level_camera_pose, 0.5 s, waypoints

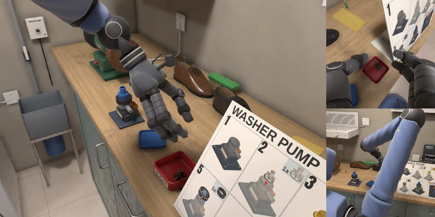R 37 372 521, 57 77 -27, -36 -6 -93, 59, tips 0 -42 177, 15 40 178, -15 40 178. Base. Camera 559, -1 53 85, 100 2 0
R509593380557577473464494407059t500500500i500500500m500500500 B500500500

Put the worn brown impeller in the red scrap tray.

R509589380558577473458499409059i500501500
